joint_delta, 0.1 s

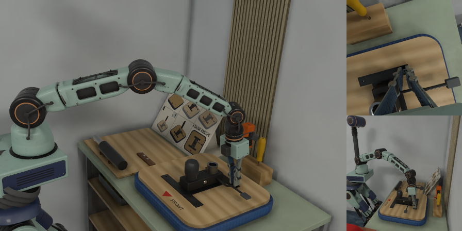R joints 33 67 3 50 0 54 -24, 647 -358 803, 16 -3 -99, -13 -99 1, 10. Torso joints 327. Base. Camera -390 -1142 1563, 62 69 -37, 76 -65 6

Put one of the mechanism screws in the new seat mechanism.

R500501500500500498500514 B500500500
